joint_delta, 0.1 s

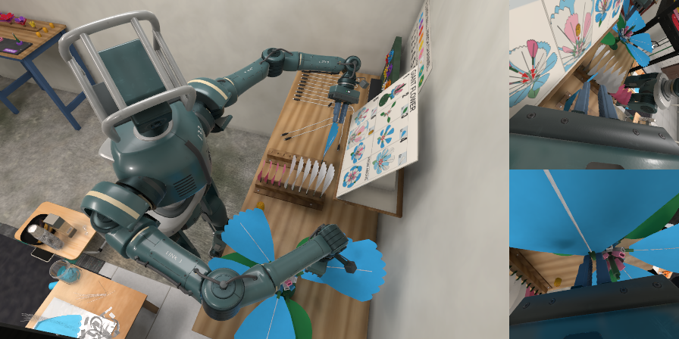R joints 87 12 -100 67 -82 86 51, 508 -50 987, -15 -5 -99, 8 -100 3, 9. L joints 86 74 -93 52 -39 97 -74, 444 495 1091, 9 -75 -65, -82 -43 38, 17. Torso joints 491. Base. Camera 492 -365 1877, -26 53 -81, 92 40 -3

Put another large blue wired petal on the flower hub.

R465530512411541508515491 L479472502390457533363500 B500500500
